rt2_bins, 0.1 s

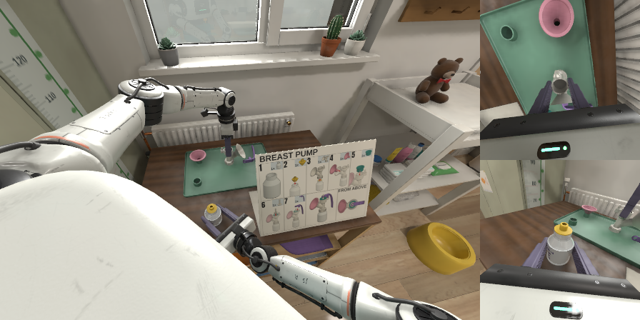R 304 316 32, 13 93 -36, 99 -13 0, 59. L 563 455 85, 0 0 -100, 74 67 0, 41. Base. Head 38 46. Camera 133 50 628, 55 43 -72, 62 -79 0

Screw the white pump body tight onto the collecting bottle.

0 128 128 128 128 128 128 158 128 128 131 128 128 128 193 128 128 128 128 128
